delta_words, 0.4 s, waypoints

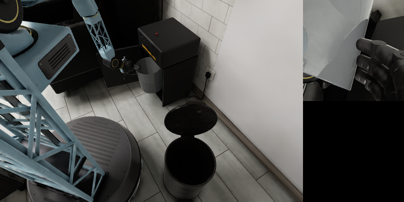R -145 918 1051, 51 70 50, -86 37 36, 0, tips 0 -9 173, 30 12 177, 0 13 178, -30 12 178. Camera 1196, -3 78 62, 100 3 0

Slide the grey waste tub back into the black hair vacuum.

R right 66 down 18 away 40 tipaway 2 ccw 2 tipleft 1t500521488i500491497m500488495r500495499
